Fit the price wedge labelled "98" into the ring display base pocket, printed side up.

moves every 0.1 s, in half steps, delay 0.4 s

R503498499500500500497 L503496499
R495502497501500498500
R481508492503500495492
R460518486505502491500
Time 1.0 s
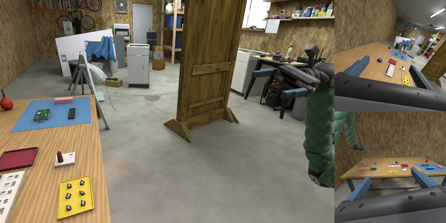C524 R571532378405507468467478592110e680638410 L419533245448507585584486553110e498438268

R436530480507502486492
R420538476509502482500
R410542473509502478493e432472523
R411544471510502476500e425470522
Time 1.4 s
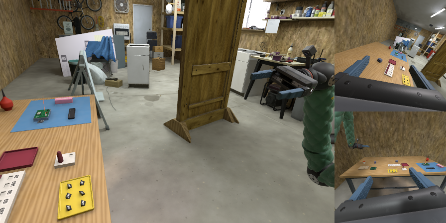C524 R568534377406510468467478592101e679638411 L419533245448507585584486553110e498438268

R409544471512502477492e423472518
R408546472511504479500 L505496498
R408544472511504479492
R411544471509502478500
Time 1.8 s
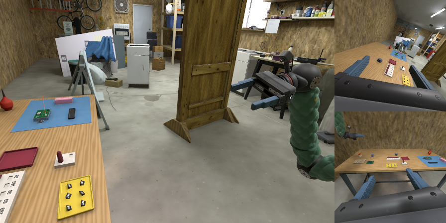C524 R550542372408525471465477591086e668632415 L419533245448507585584486553110e498438268

R410544473510502476493
R410544473512504477500
R410542473511504479492e411472494
R410542473511502479500
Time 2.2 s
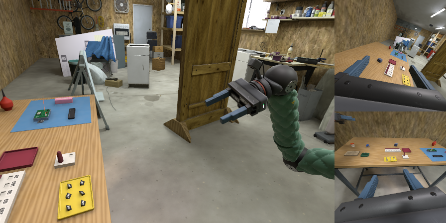C524 R530552367412541475463475590070e652626418 L419533245448507585584486553110e498438268

R410542473509502478493
R411540471511502479500
R413542472511504479492
R412542474511504479500
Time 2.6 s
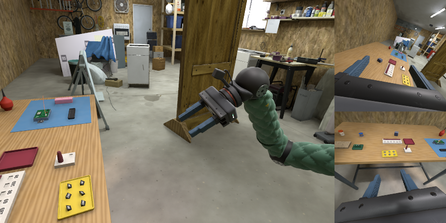C524 R510562361420556480460475588055e634619419 L419533245448507585584486553110e498438268

R412540474509502478493e413468472
R410542473509502478500e409466466
R415542473511502479495e415466464
R416544474511502479500e417464461
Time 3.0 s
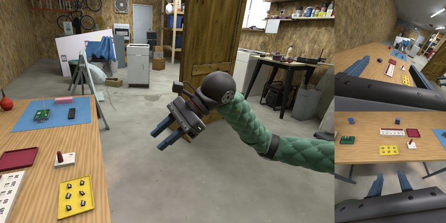C524 R491572356430570486458475587040e616611417 L419533245448507585584486553110e499438268

R416548474511502479496e417464456
R420550476511504479500e420466454
R426550477511504479500e425474449
R443540484509502482500
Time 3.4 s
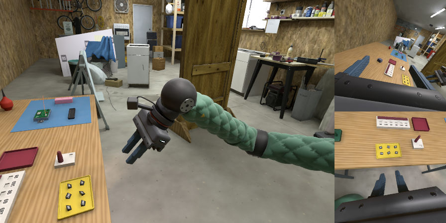C524 R470583349444583494455476586028e593601409 L419533245448507585584486553110e499438268

R462530487506502488500
R480514494504502493500
R495504497501500498500
hold
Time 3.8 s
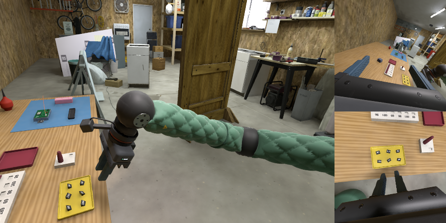C524 R454594345458591501452477585024e579594399 L419533245448507585584486553110e499438268

hold
hold
hold
R503496499
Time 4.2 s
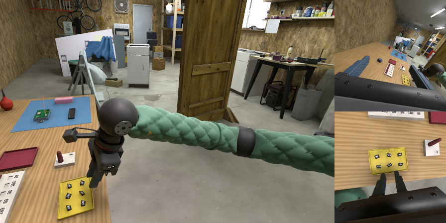C524 R451597344460592503452477585024e576593397 L419533245448507585584486553110e499438268

R505492498
hold
hold
hold
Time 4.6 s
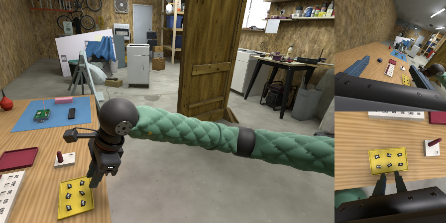C524 R451597344460592503452477585024e576593397 L419533245448507585584486553110e499438268

R496498503497504501500
R490500506492508503500
R481504510486516506500
R472506515480522508500
R466506518477526509500
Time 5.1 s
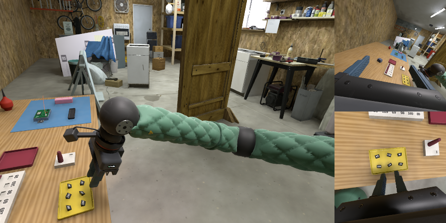C524 R451596344460592503452477585024e576593397 L419533245448507585584486553110e499438268

R465506520477526509500
R467510519477524509500
R471514516480520508500
R480514512488512505500
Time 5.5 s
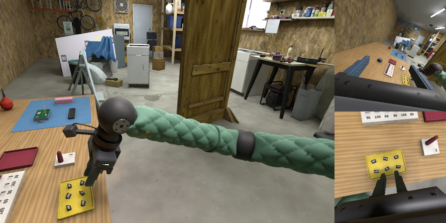C524 R447597346457590498462484591024e576597396 L419533245448507585584486553110e499438268

R488510505496506503500
R496504503
hold
hold
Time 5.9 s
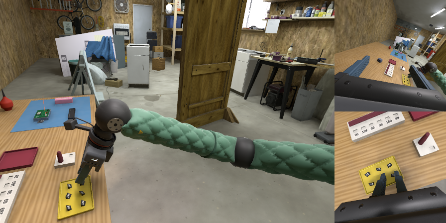C524 R439601351452587491480499598024e575603392 L419533245448507585584486553110e499438268

hold
hold
hold
hold
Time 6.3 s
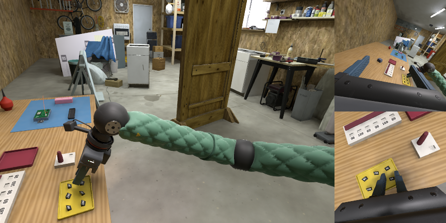C524 R438602352451587491482500598024e575604391 L419533245448507585584486553110e499438268

R500504500e495510488
R500512500
R501512498
R503506499
R503500499
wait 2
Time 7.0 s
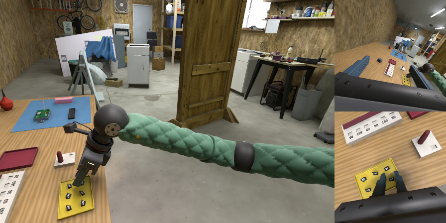C524 R437604352451587491482500598024e575606390 L419533245448507585584486553110e499438268

R503496499499500502476
hold
R503498499500500500500
hold
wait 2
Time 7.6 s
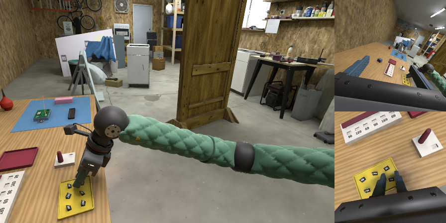C524 R437605352450586491482500598024e575606390 L419533245448507585584486553110e499438268

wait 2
R502482501
R500468504
R488456523504496497500
R473458547510492494500
R458470568515488490500
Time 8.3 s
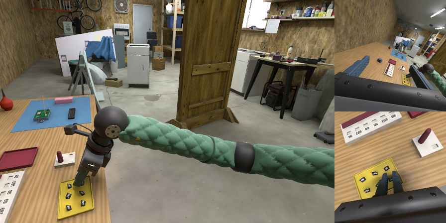C524 R437605352451587491482500598014e575606390 L419533245448507585584486553110e499438268

R451486580515486488500e456428484
R446494585517486489500e455432474
R450498582516486490500e453434469
R453506568515488492500e456442463
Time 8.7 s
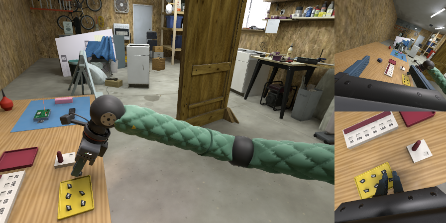C524 R433597358454589493478496597014e570594391 L419533245448507585584486553110e499438268

R461518549512492495500e459464458
R474520527e468482465
R487512511
R495504504502500501500
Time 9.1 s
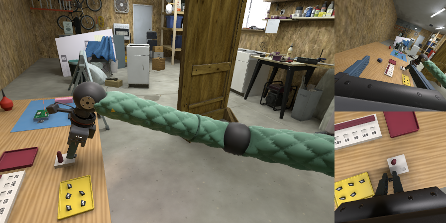C524 R421597376463593498467488594014e562580386 L419533245448507585584486553110e499437268

hold
hold
hold
hold
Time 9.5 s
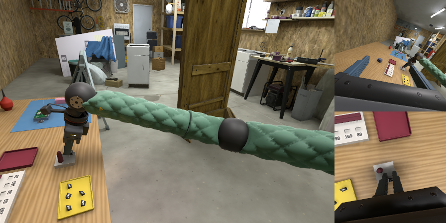C524 R416601381464593501464485592014e559578383 L419533245448507585584486553110e499437268

R504502497
R505508496
R504508497
R503502499
R504498497
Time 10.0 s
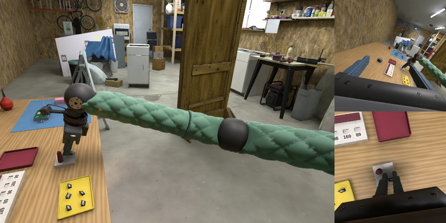C524 R415601381464593502464485592014e559578383 L419533245448507585584486553110e499437268

R503498495
R501498494
R501498494497500501500
R502496496490498506500
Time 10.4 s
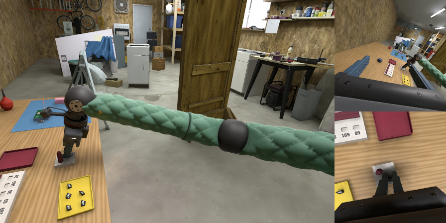C524 R415603381464593502464485592014e559579383 L419533245448507585584486553110e499437268

R503496499480498512500
R504498502475498514500
R505498503474498516500
R504498500483498511500
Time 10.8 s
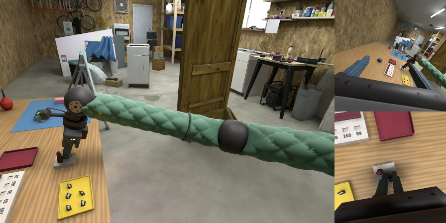C524 R415604380463593499464487592014e559580383 L419533245448507585584486553110e499437268

R503500499492500507500
R501498498496500503500
hold
L503496499
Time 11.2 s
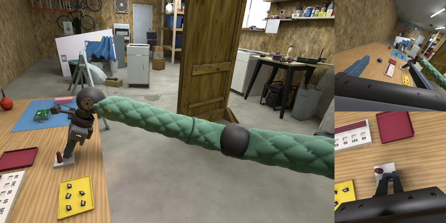C524 R416604380454587483463499593014e563587386 L419533245448507585584486553110e499437268

hold
R503498499500500500510
R503498499500500500509
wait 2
R504496500
